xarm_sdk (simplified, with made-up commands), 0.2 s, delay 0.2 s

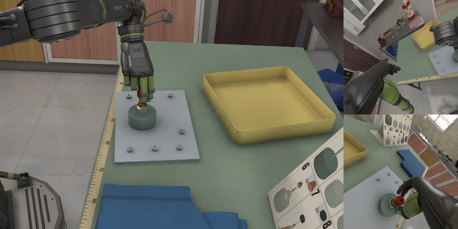R 506 -277 107, 0 0 -100, -7 -100 0, 30, tips 14 22 125, 23 66 125, 6 67 125, -10 42 56, -22 41 51. L 427 37 320, 0 0 -100, -100 0 0, 96, tips 15 12 123, 21 -106 124, 4 -106 125, -13 -107 122, -28 -104 102. Base. Camera 242 -1106 674, 31 75 -59, 93 -36 4
right.set_servo_cartesian([506.4, -277.1, 107.2, -179.7, -0.1, -4.3])
right.set_gripper_position(263)
right.move_thumb(14.4, 21.9, 124.6)
right.move_index(23.2, 66.3, 124.9)
right.move_middle(5.9, 67.1, 125.0)
right.move_ring(-10.4, 42.1, 56.2)
right.move_little(-22.0, 41.4, 50.8)
left.set_servo_cartesian([426.5, 36.9, 319.9, 179.8, 0.0, -89.9])
left.set_gripper_position(850)
left.move_thumb(15.0, 12.0, 123.1)
left.move_index(21.1, -105.7, 124.2)
left.move_middle(4.0, -106.2, 125.3)
left.move_ring(-12.5, -106.9, 121.5)
left.move_little(-28.1, -104.4, 102.2)
base.move(0.0, 0.0, 0.0)

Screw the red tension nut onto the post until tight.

right.set_servo_cartesian([505.1, -274.5, 108.8, -179.7, 0.0, 46.0])
right.set_gripper_position(290)
right.move_thumb(15.2, 23.0, 124.6)
right.move_index(23.1, 69.4, 124.9)
right.move_middle(5.8, 70.5, 125.0)
right.move_ring(-10.3, 40.8, 62.0)
right.move_little(-20.7, 38.9, 58.4)
left.set_servo_cartesian([425.3, 36.7, 320.6, 179.9, 0.0, -89.9])
base.move(-0.1, 0.1, 0.0)
